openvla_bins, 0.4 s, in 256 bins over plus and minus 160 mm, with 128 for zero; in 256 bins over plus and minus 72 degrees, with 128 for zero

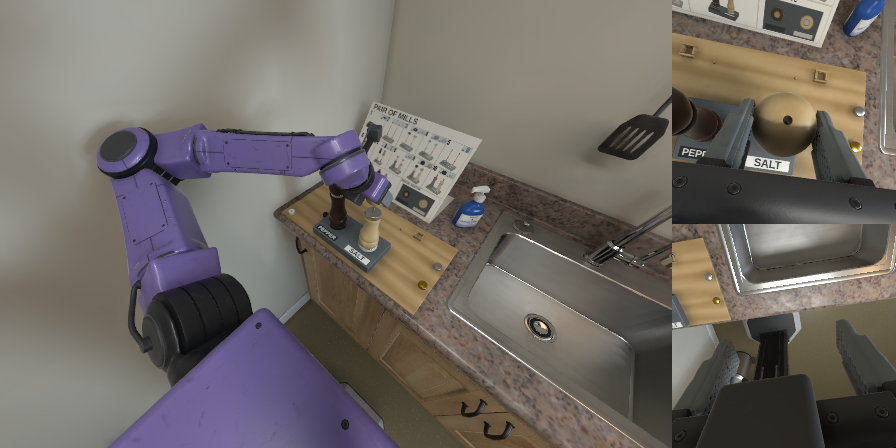R 480 -51 199, 0 66 75, 76 49 -43, 94. L 97 -70 537, 43 15 89, 74 51 -45, 53. Base. Head 41 49. Camera 603, 0 -66 -75

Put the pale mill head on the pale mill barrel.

128 128 128 128 128 128 255 128 140 142 128 128 128 118 128 128 128 128 128
